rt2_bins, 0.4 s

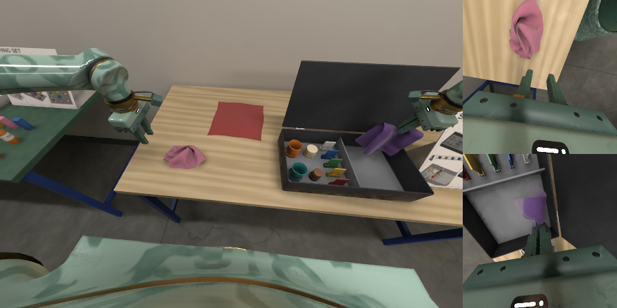R 566 -570 203, 21 -1 -98, 98 -2 21, 4. L 441 316 220, 0 0 -100, -100 3 0, 30. Base. Head 5 55. Camera 124 6 606, 57 5 -82, 9 -100 0

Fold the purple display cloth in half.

0 128 127 103 127 126 129 255 128 128 128 128 128 128 186 128 128 128 128 128
